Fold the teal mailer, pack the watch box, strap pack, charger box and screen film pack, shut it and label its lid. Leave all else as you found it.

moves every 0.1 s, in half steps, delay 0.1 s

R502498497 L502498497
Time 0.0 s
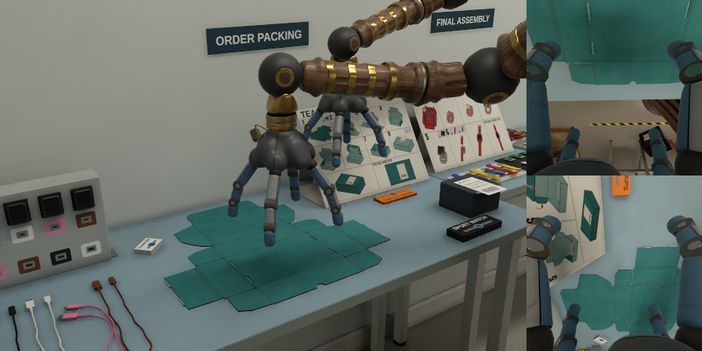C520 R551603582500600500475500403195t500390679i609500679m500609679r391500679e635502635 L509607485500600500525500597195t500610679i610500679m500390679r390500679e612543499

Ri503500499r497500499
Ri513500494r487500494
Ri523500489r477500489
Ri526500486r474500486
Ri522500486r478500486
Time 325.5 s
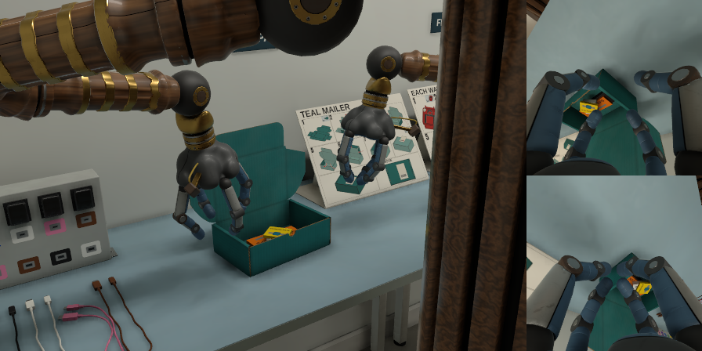C520 R554609546478597492422478441025t500477679i522500678m500522678r479500678e674549544 L476609488513597519423522441071t500550679i540500679m500460679r460500679e406518393

R503448499e498454503 L501450498t500487500i487500500m500513500r512500500e500454504
R501448498e497456505 L501448498t500487500i488500500m500512500r511500500e498454503
R501454498e496460503 L503454499t500487500i494500500m500506500r506500500e500458504
R501458498e497458501 L501458498t500487500i495500500m500505500r505500500e501460503
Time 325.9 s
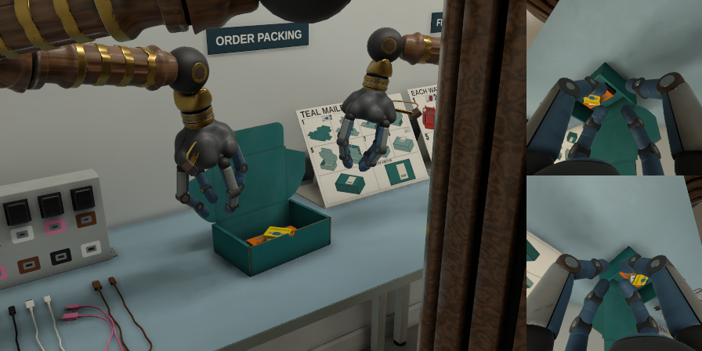C520 R555599546478597493422478441029t500475679i525500679m500524679r476500679e674541545 L476599488513597520423522441044t500536679i528500679m500472679r472500679e406510393

R501454498e497456501 L501456498t500496498i492500497m500508497r508500497e501458503
R501454498e496456503 L502456497t500490494i481500490m500519490r519500490e501456503
R501456498e496458503 L502456497t500483490i472500484m500528484r527500484e500458504
R501458498e496460503 L501458498t500499502i506500503m500495503r495500503e500460504
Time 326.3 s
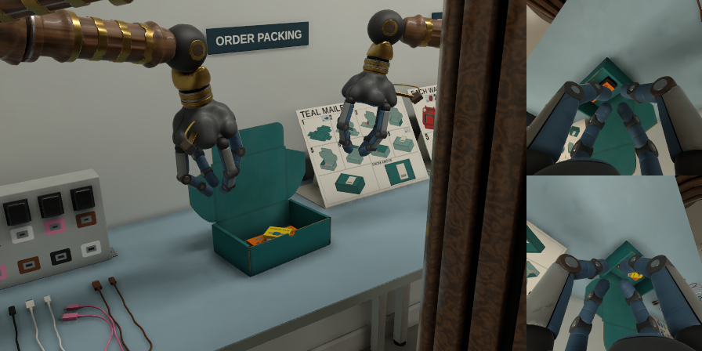C520 R555590546478597492422478441029t500475679i525500679m500524679r476500679e674532545 L476590488513597519423522441019t500524675i515500674m500485674r485500674e406500393

R501458498e497460501 L501458498t500505505e501460503
R501458498e497458501 L501458498t500508504i510498505m500491504r490498505e501458503
R501458498e497456501 L501458498t500503502i507500503m500493503r493499503e501458503
R501454498e496456503 L501454498i503500501m500497501e500456504
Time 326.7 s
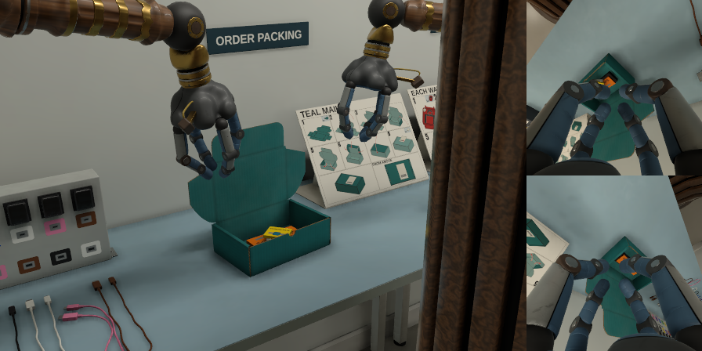C520 R555579546478597492422478441029t500475679i525500679m500524679r476500679e674520545 L476579488513597519423522441027t500525678i522500678m500479678r479500678e406489393

R501456498e496458503 L501456498t500500501e500458504
R502460497e497460501 L501460498e500462504
R502470497e498464499 L504470497e501468503
R501482498e498476499 L502482497e501480503
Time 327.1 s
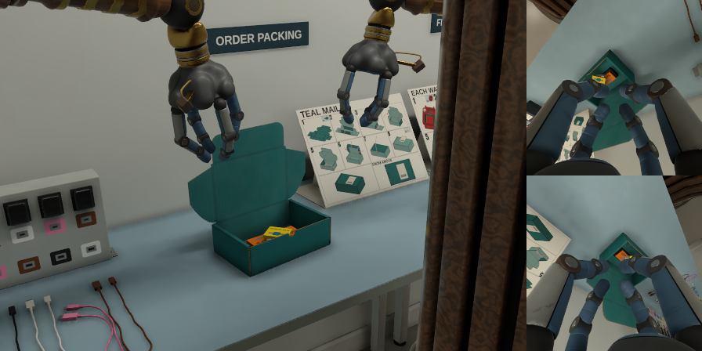C520 R555571546478597492422478441029t500475679i525500679m500524679r476500679e674511544 L476571488513597519423522441030t500525679i525500679m500476679r476500679e406480393

L501494498
hold
hold
hold
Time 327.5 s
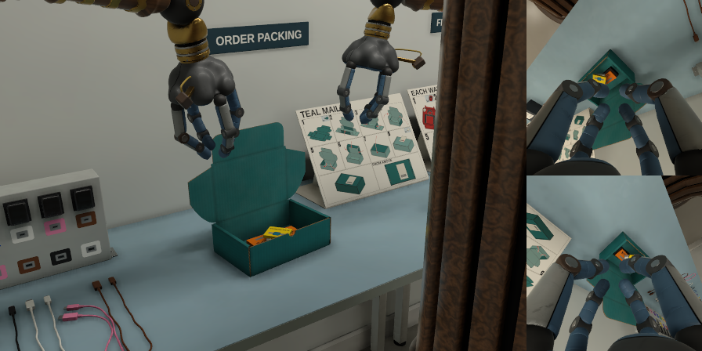C520 R555571546478597492422478441029t500475679i525500679m500524679r476500679e674510544 L476571488513597519423522441030t500525679i525500679m500476679r476500679e406480393

hold
Le502508501
Le506534490
Le512558482
Le515564481
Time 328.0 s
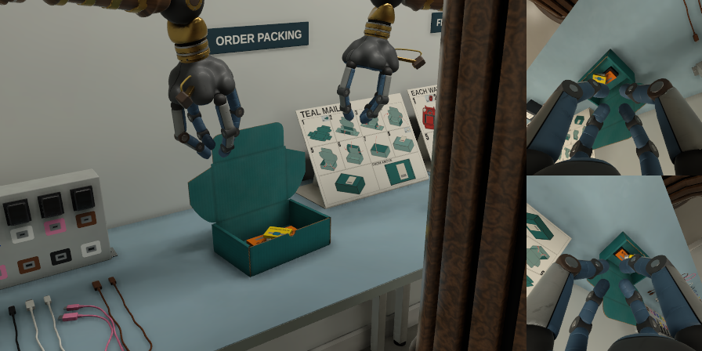C520 R555571546478597492422478441029t500475679i525500679m500524679r476500679e674510544 L476571488513597519422522441030t500525679i525500679m500476679r476500679e406483392

Le519564483
Le520564484
Le523564488
Le525564489
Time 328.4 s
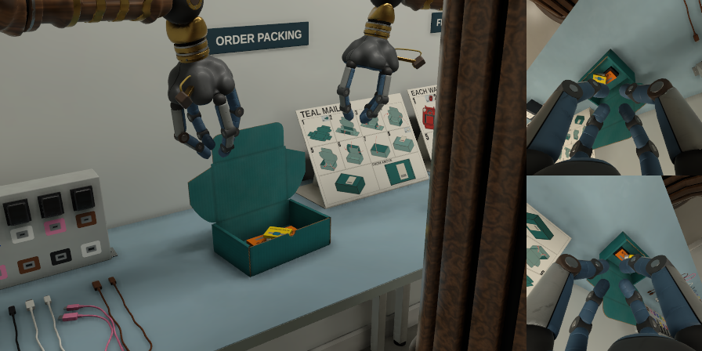C520 R555570546478597492422478441029t500475679i525500679m500524679r476500679e674510544 L476571488513597519423522441030t500525679i525500679m500476679r476500679e410497387

Le526562490
Le527562492
Le531562494
Le532560495
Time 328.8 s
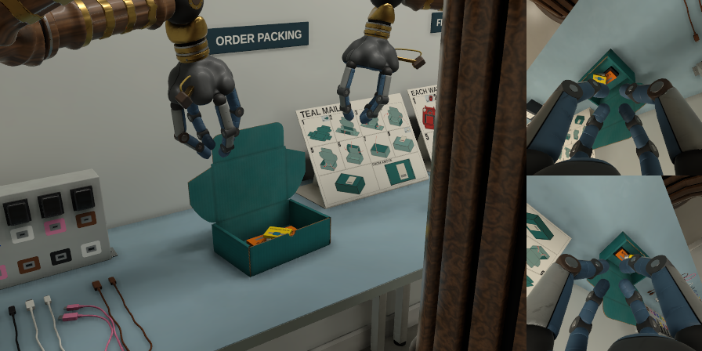C520 R555571546478597492422478441029t500475679i525500679m500524679r476500679e674510544 L476571488513597519423522441030t500525679i525500679m500476679r476500679e416510383

Le534558496
Le535558499
Le537556500
Le529542502
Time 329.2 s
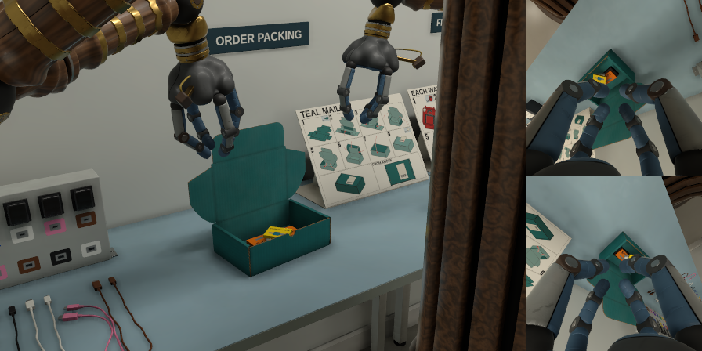C520 R555570546478597492422478441029t500475679i525500679m500524679r476500679e674510544 L476570488513597520423522441030t500525679i525500679m500476679r476500679e424523381

L501498498
hold
hold
R487498527501488503500 L483502523503514499500
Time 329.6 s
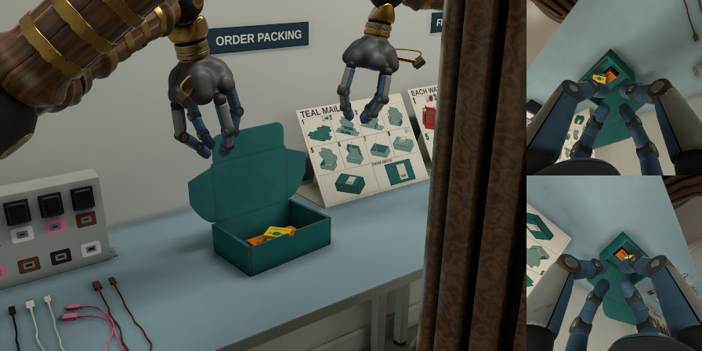C520 R555570546478597492422478441029t500475679i525500679m500524679r476500679e674510544 L476570488513597519423522441030t500525679i525500679m500476679r476500679e428528381

R471500557501474507500 L463504546507530499500
R457502570501460510500 L454506559511540497500
R450502569499452513500 L454508559514546496500
R445500558500450516500 L456506555515548497500
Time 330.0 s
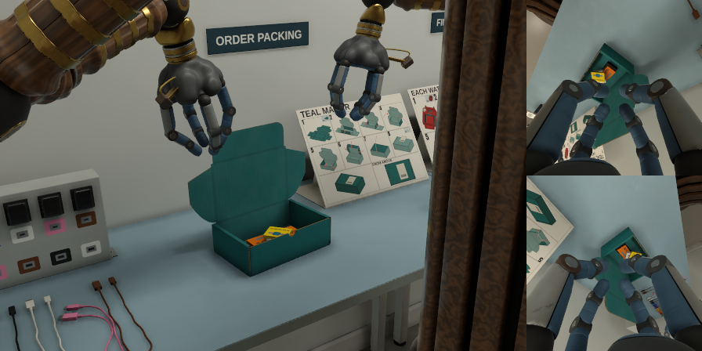C520 R549571556475596488435475428029t500475679i525500679m500524679r476500679e669508548 L470572496518596520413525457030t500525679i525500679m500476679r476500679e424525385

R440502547504450518500 L456502551518548496500
R434508537505452519500 L454502550518546496500
R432516531504456518500e433508522 L453508547519544499500
R439528519503464515500e437510518 L465520547517536498500
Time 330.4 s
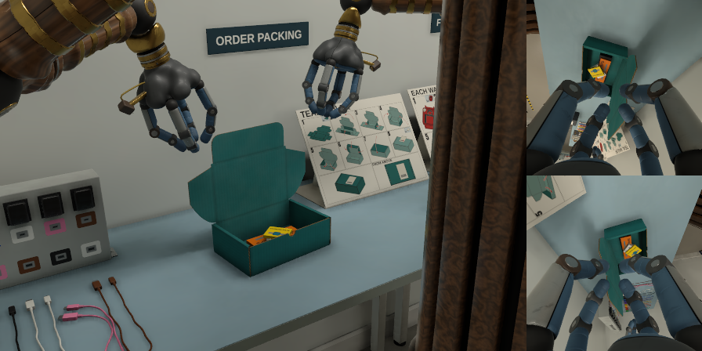C520 R533572568470593477474469409029t500475679i525500679m500524679r476500679e653508556 L459573510530593523405531499030t500525679i525500679m500476679r476500679e420519392

R449532509505474512500 L478530540514528499500
R472522501505488507500 L492520523
R493506496503498504500 L500504504503504502500
L505496496502500501500
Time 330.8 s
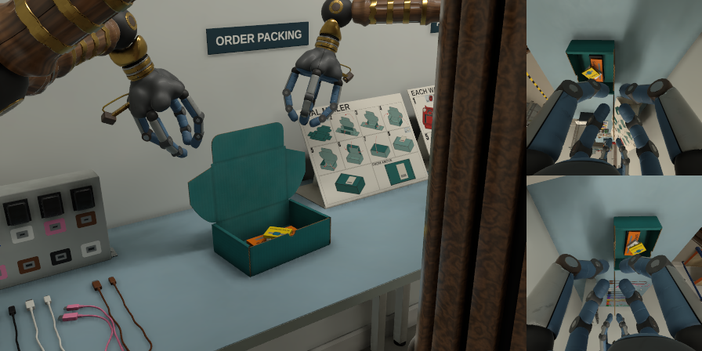C520 R524578570468591474491469405029t500475679i525500679m500524679r476500679e647510557 L454578517535591524407531517030t500525679i525500679m500476679r476500679e421520396

hold
R501498498500500500500
R500500500
hold
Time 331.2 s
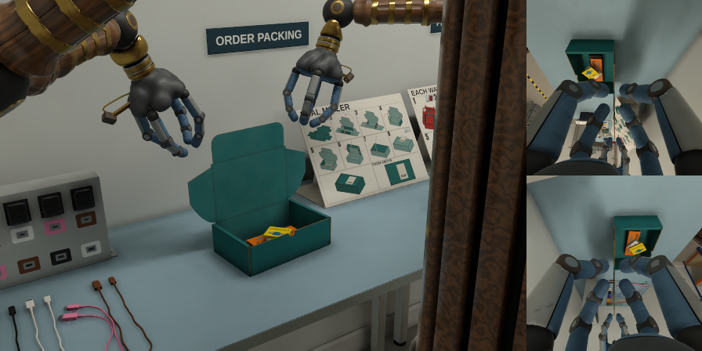C520 R524578570467591474491469405029t500475679i525500679m500524679r476500679e647510557 L455578517534591525406531517030t500525679i525500679m500476679r476500679e421520395

L502500501
hold
hold
hold
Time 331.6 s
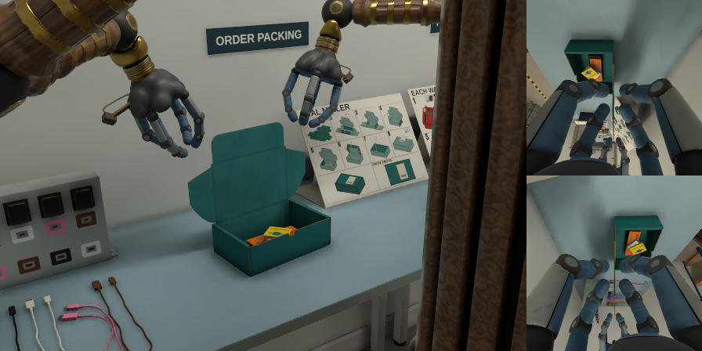C520 R524578570467591474491469405029t500475679i525500679m500524679r476500679e647510557 L455578517534591525406531517030t500525679i525500679m500476679r476500679e421520396

hold
R494526490 L509526505500502500500
R486554483500498500500 L517554510
R486566483 L519566511500502500500
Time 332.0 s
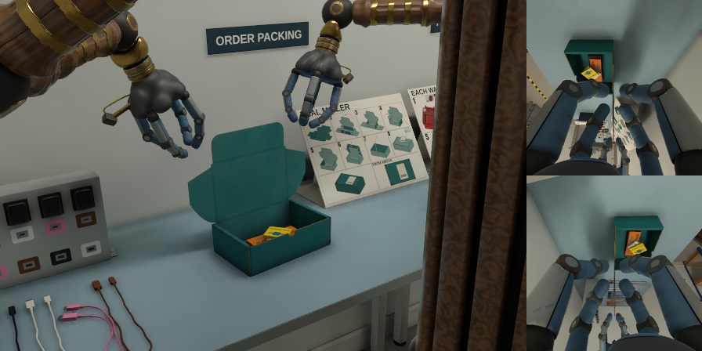C520 R523582568467591473492469405029t500475679i525500679m500524679r476500679e645513555 L456582518535591524407531518030t500525679i525500679m500476679r476500679e422523397

R490562490e481526489 L514562508
R495562493e483524490 L510562503
R498558492e483526489 L509560500
R500542491498508499500e491522488 L506540497498492499500
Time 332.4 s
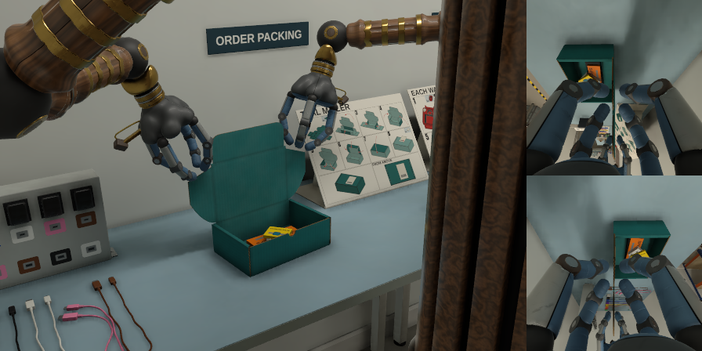C520 R521596567468591473492469405029t500475679i525500679m500524679r476500679e642519553 L458596520535591524407531519030t500525679i525500679m500476679r476500679e427529399

R501520494497520498500 L507520495495480497500
R506508494492540493500 L506508494490460494500
R509502489485558490500 L508504490485442490500
R510500487485566490500 L510500490487436490500
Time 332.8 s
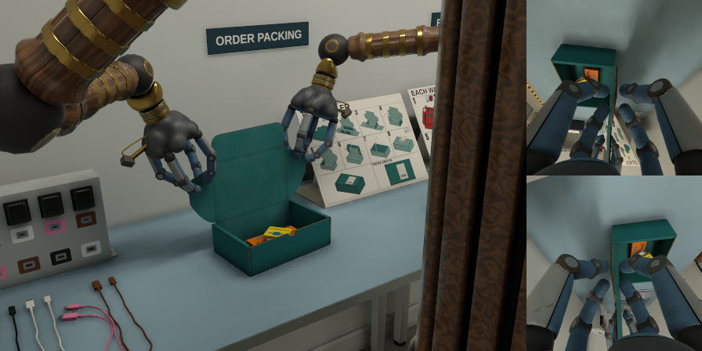C520 R521601565466591475476466409029t500475679i525500679m500524679r476500679e644522550 L459601519534591525406534502030t500525679i525500679m500476679r476500679e429532397

R509500484489564491500e522524478 L513498489490436492500e531534474
R509498480491560495500 L517498486494438494500
R507498474495560497500 L520498484496440495500
R505500471498560499500t500501500m498500500 L526498487497442496500
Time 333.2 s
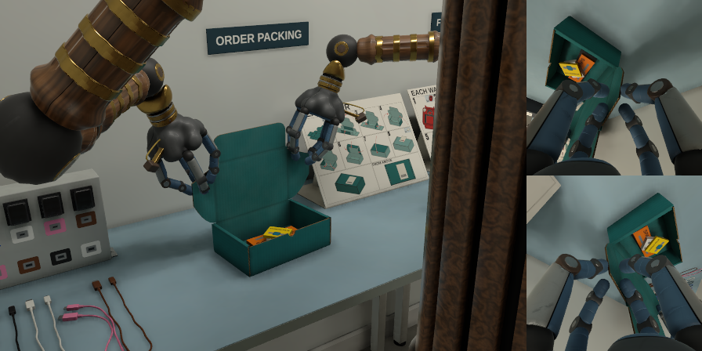C520 R522601563461591484436461434030t500475679i525500679m502524679r476500679e650528544 L461601518526591533419539457031t500525679i525500679m502475679r476500679e437540390

R502500471498558499500m497500500 L526500490499442497500
R497500473496558500500 L529500493499442497500t500498499m496500500
R494500474496560500500m497501500 L530500496497442496500t500497499m496499500
R494500474497560501500t500502499m497501500 L528500499497440496500m496499500
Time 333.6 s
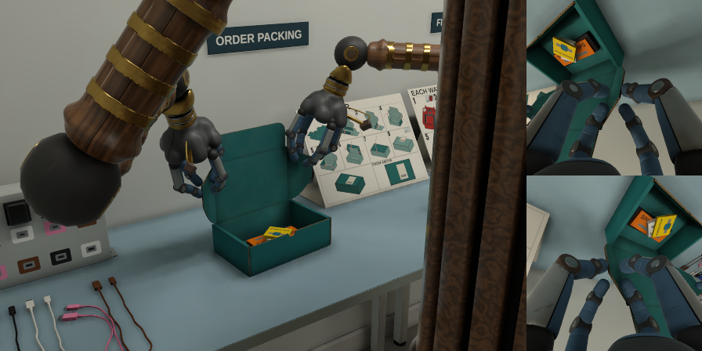C520 R523601558459591500413461469030t500474679i525500679m501524679r476500679e654538534 L466601515512591541446540426031t500526679i525500679m502476679r476500679e450551384

R492500473497560501500t500502499m497501500 L528500499497440496500
R490500474497564501500m497500500 L529500502499436497500
R485500473497566501500 L528500507499432497500t500498499
R482500474497564501500 L529500509499436497500
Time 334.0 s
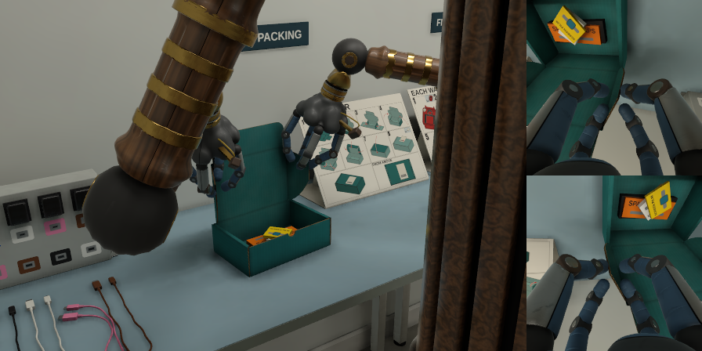C520 R521601554462591516409460512031t500475679i525500679m501526679r476500679e649551521 L471601516495591541486540410031t500524679i525500679m500474679r476500679e466561386

R482500479497558501500m497499500 L526500510501444498500m497501499e590538543
R487500486500542500500 L517500507500460500500m497502499
R494502490500524500500m497498499 L511500501500478500500
R498500495501506498500 L505500498499494502500
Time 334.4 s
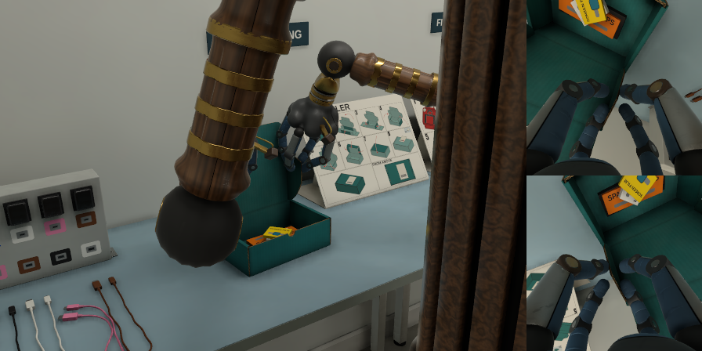C520 R518601550470591529422459548031t500476678i525500679m500526680r476500679e638561509 L475601518481591537524541412030t500524678i525500679m500475679r476500679e483569393

R503500499502490497500m497497499 L500500496498510503500
R507498504505468496500 L494498494497532505500t500501500m498502499
R512494507508448493500 L490494490495552509500
R517492511511434492500t500500501m498498499e553440577 L486492488496566511500
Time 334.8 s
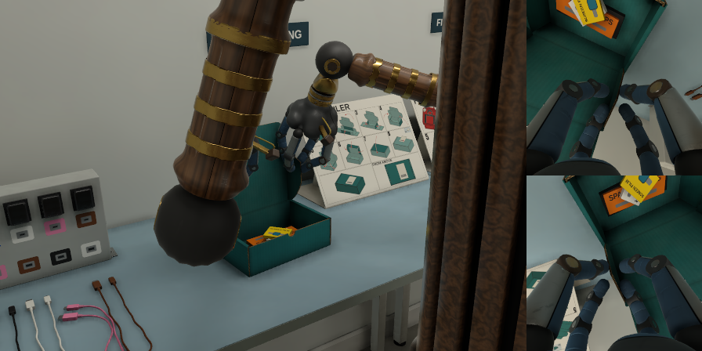C520 R519601550469591527416460536029t500476679i525500679m499525679r476500679e642557515 L474601518483591538511540409029t500524679i525500679m499475679r476500679e475566391

R517490511511428492500m499498499 L484490487496572511500m500501500
R517484511508430493500m501500500 L482484488496570511500t500499500m502499501
R517474511507434495500t500500499m502501500 L482476488499566511500e415444485
R519460511508440498500m502501500 L484462487500560509500
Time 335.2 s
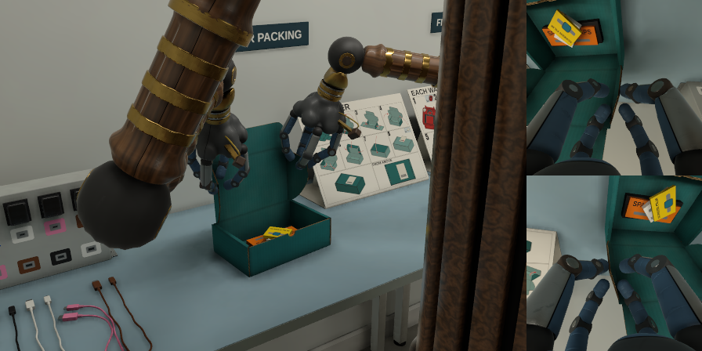C520 R522598553463591517407465486028t500475680i525500679m498523678r476500679e652541531 L471598515494591541460535415030t500525679i525500679m499476679r476500679e454555386

R522446510507446499500 L485444482501552507500
R528426507504458497500 L484424475501540503500
R532414504501472498500 L487416470500528500500
R522442501500486500500 L492444477500516500500
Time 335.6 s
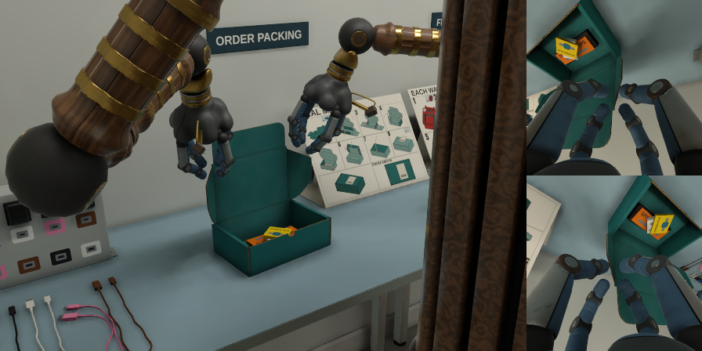C520 R526587555460591509417467455029t500475679i525500679m499524678r476500679e658530540 L468587512504591541433533433029t500524679i525500679m500475679r476500679e443545383

R508478498 L499480490
hold
R500500500 L500500500
hold
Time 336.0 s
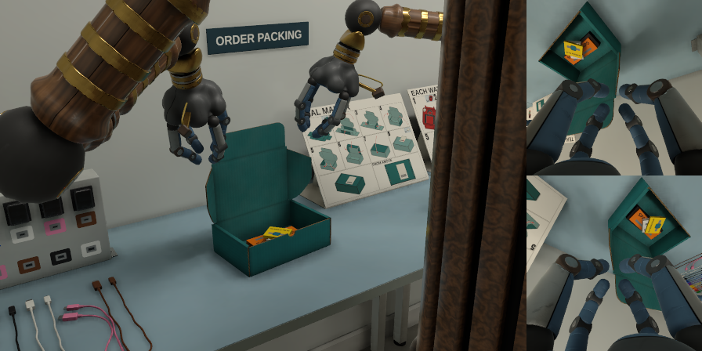C520 R528580555459591506420467450029t500475679i525500679m499524678r476500679e661525542 L468580509507591541429533438029t500524679i525500679m500475679r476500679e439542382

hold
L502498497
R503498499
L502498497
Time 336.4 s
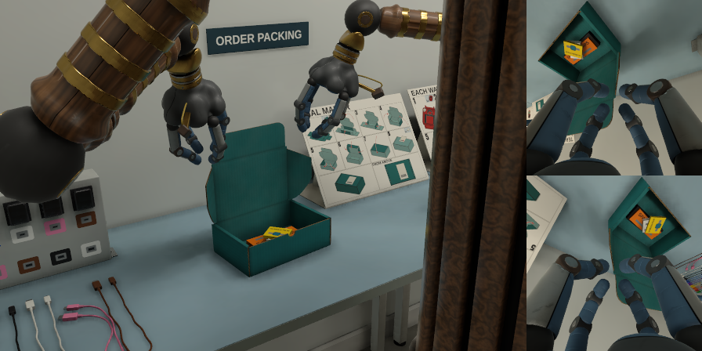C520 R528580555459591506420467450029t500475679i525500679m499524678r476500679e661525542 L467580510507591541429533438029t500524679i525500679m500475679r476500679e439542382

hold
hold
R485472490497506496500t500497500i503500500m501504500r497500500 L479510497t500503500i502500500m500497500r497500500
R468446484493516492500t500495500i505500500m501506500r495500500 L457522499498500499500t500508500i508500500m500492500r492500500
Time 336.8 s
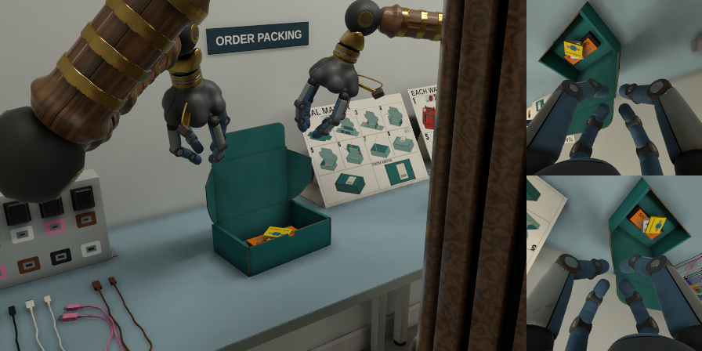C520 R527578555460591506419468452030t500475679i525500679m500525678r475500679e659525543 L466581509506591541429533438030t500525679i525500679m500475679r475500679e439541381

R449430490490528485500 L443532505492502498500t500514500i513500500m500487500r487500500
R437430502490538481500e381464562 L441538511487506495500t500517500i517500500m500483500r483500500
R427442500489542478500e364456559 L447544514479510493500t500513500i514500500m500486500r486500500
R422458493491544479500e361436558 L455546516474512493500
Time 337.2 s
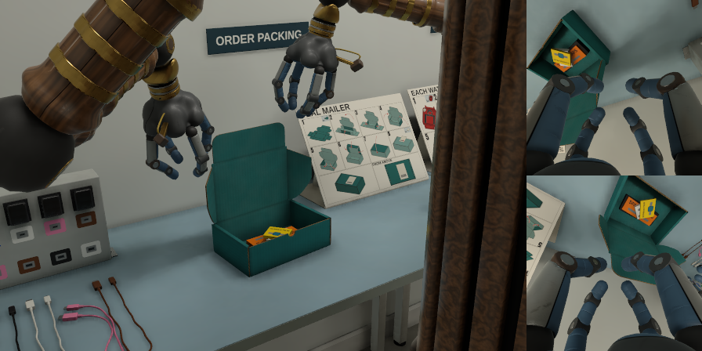C520 R517565554472596507407475473040t500470679i529500679m500530678r471500679e643520552 L455588511511594534428530438059t500540679i538500679m500461679r462500679e436539384

R418476479495544481500e362438542 L465548517471512491500
R419490469496542482500e362462517 L477550517471512491500
R431508464496534486500e381490496 L490550513475510491500
R444520469499526490500e408502488 L500550509482508495500
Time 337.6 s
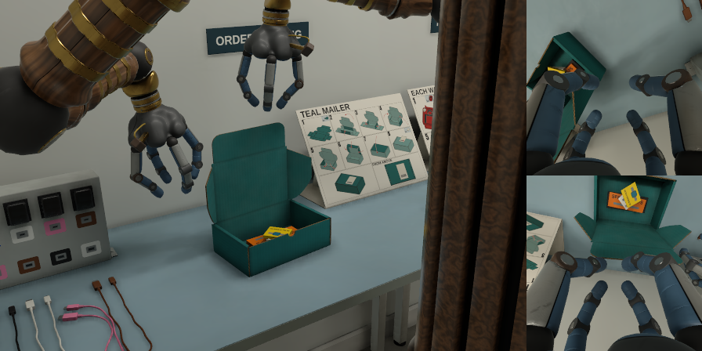C520 R498562549491599508401490508040t500470679i530500679m500530678r471500679e606509560 L448601514521597509424522439070t500545679i545500679m500455679r455500679e429531403

R470518479500514496500 L506532506492504498500
R493506492 L506510501
hold
hold
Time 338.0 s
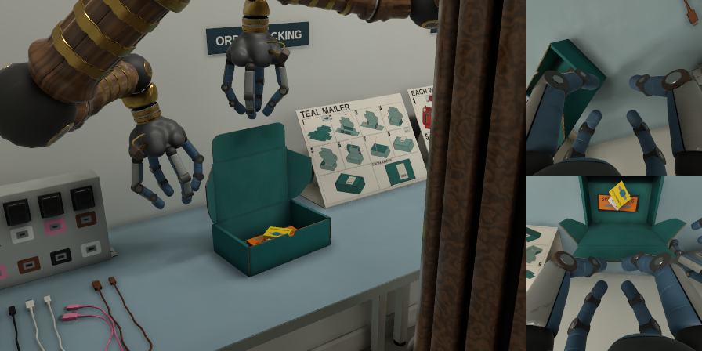C520 R493565546494599509401493514040t500470679i530500679m500530678r471500679e600510558 L448606515523597505423521440070t500545679i545500679m500455679r455500679e429532407

R503500499500500500500
hold
L500500500
L502500501
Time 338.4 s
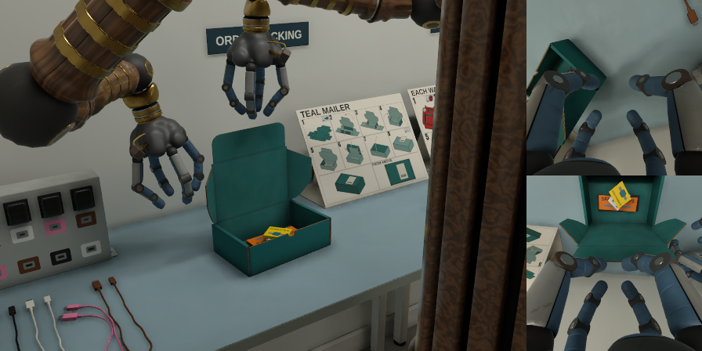C520 R493565546494599509401493514040t500470679i530500679m500530678r471500679e599510558 L448606515523597505423521440070t500545679i545500679m500455679r455500679e430532407

hold
hold
R505524498 L503496499
R503548499
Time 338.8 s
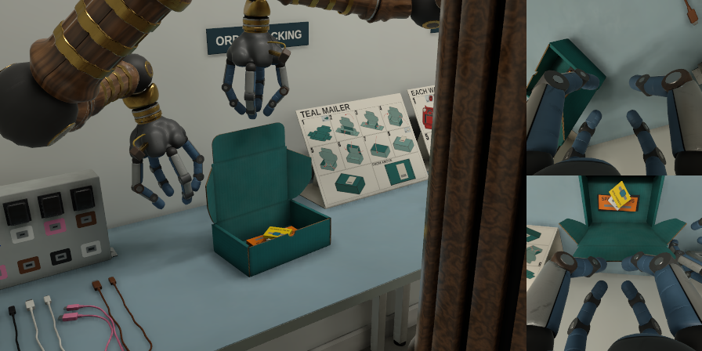C520 R493565546494599509401493514040t500470679i530500679m500530678r471500679e600510558 L448606515523597505423521440070t500545679i545500679m500455679r455500679e430532407

R503552499
R503542499
R504534497
R505526498
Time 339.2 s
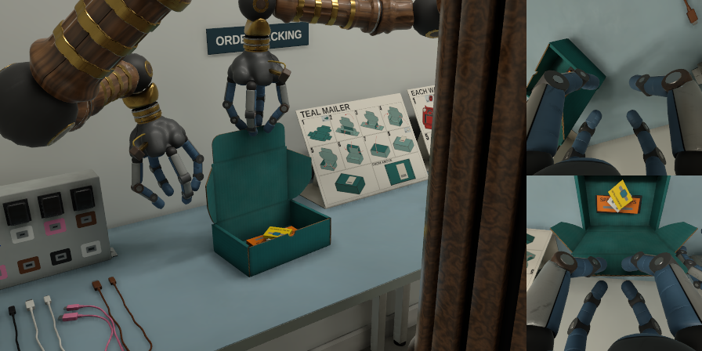C520 R493577546494599509401493514040t500470679i530500679m500530678r471500679e601516555 L448606515523597505423521440070t500545679i545500679m500455679r455500679e430532407

R504514497
hold
hold
R504498500
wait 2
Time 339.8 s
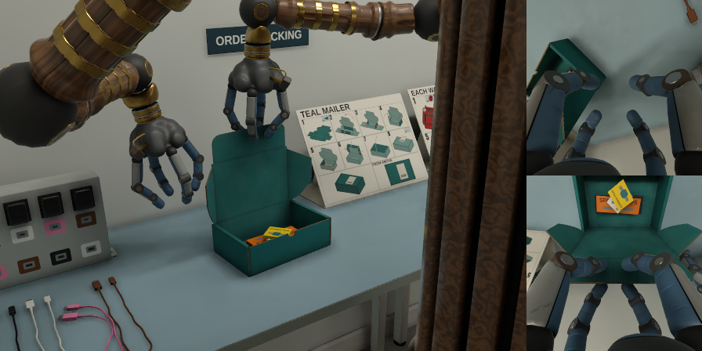C520 R494579546494599509401493514040t500470679i530500679m500530678r471500679e601517555 L448606515523597505423521440070t500545679i545500679m500455679r455500679e430532407

hold
R504498500
hold
R504498500
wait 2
Rt500505500i495500500m500496500r505500500
hold
Ri495500500m500496500r505500500
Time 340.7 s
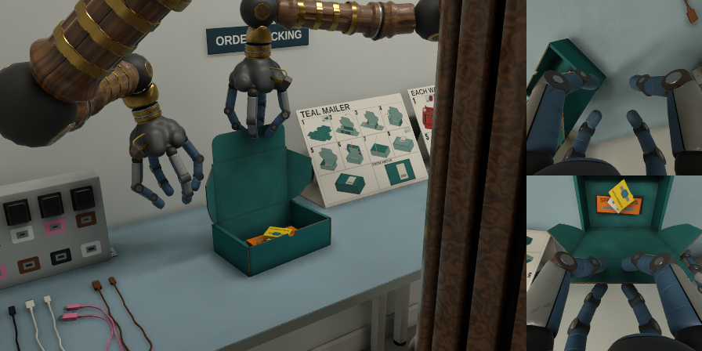C520 R494579546494599509401493514039t500471679i529500679m500530679r471500679e601517555 L448606515523597505423521440070t500545679i545500679m500455679r455500679e430532407

Rt500505500i495500500m500496500r505500500
Ri495500500m500496500r505500500
Rt500504500i495500500m500496500r505500500
Rt500505500i495500500m500495500r506500500
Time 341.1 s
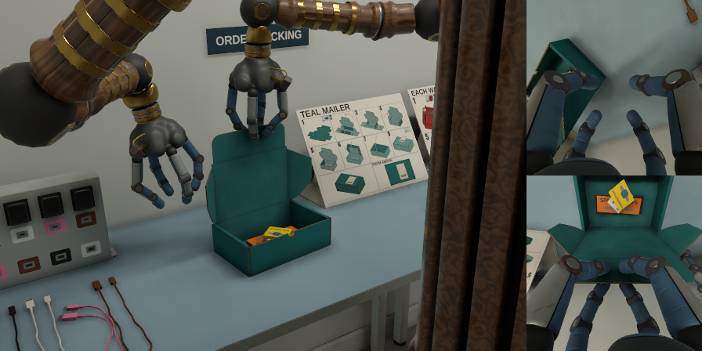C520 R494579546494599509401493514027t500478679i523500679m500525679r477500679e601517555 L448606515523597505423521440070t500545679i545500679m500455679r455500679e430532407

Ri495500500m500495500r505500500
Rt500505500i494500500m500495500r506500500
Rt500505500i494500500m500495500r506500500
Rt500505500i494500500m500495500r506500500
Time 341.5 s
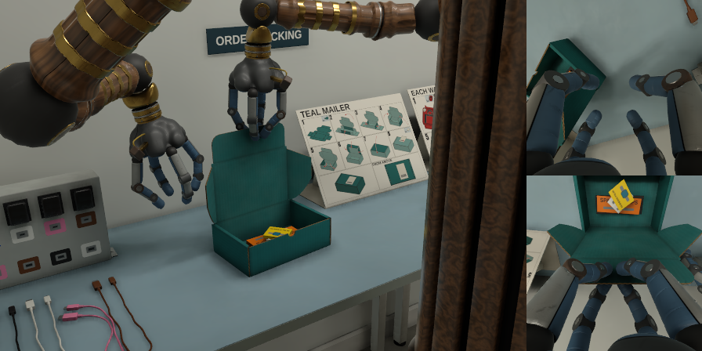C520 R494579546494599509401493514017t500483679i517500679m500519679r483500679e601517555 L448606515523597505423521440070t500545679i545500679m500455679r455500679e430532407

Rt500505500i494500499m500495500r506500499
Rt500500499i499500499m500495500r501500499
Rt500502499i496500498m500498499r504500498
Rt500506497i491500495m500493496r510499495
